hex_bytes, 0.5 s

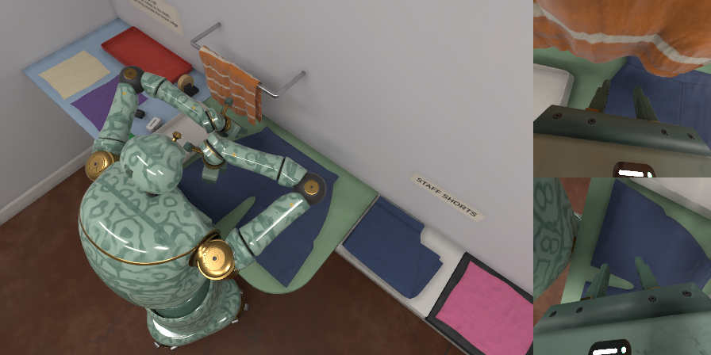R -197 938 567, -23 96 17, 15 -13 98, 45. L -112 1005 824, 42 78 47, 75 -1 -66, 40. Base. Camera 1129, 0 86 51, 100 1 0

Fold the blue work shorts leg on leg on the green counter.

A46890B1074C919B1B96382F8D99D18059687FDA20800800800
